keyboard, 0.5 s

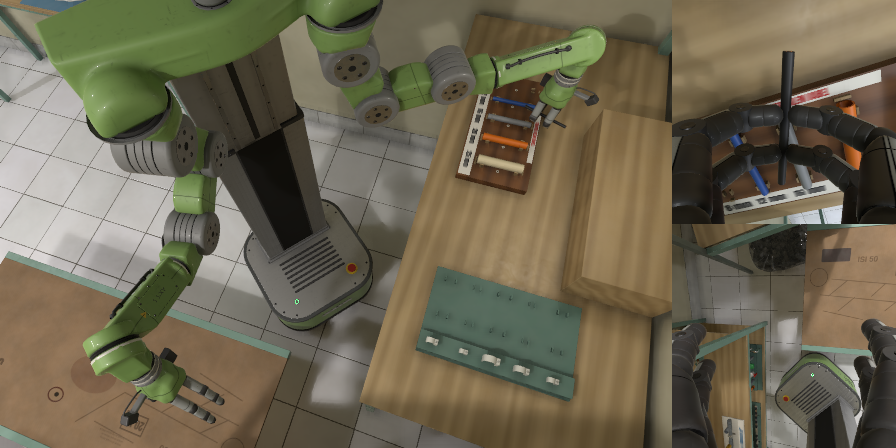R -379 957 45, 13 95 -27, -94 21 28, 126, tips 18 -74 147, 18 74 147, -18 74 147, -18 -74 147. L 497 1015 757, 0 100 0, -62 -1 -79, 3, tips 18 10 130, 18 -9 130, -18 -9 130, -18 9 130. Base. Camera 1094, -6 91 41, 100 7 0

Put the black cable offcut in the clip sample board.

L> a21 f10 w117 q15 x3
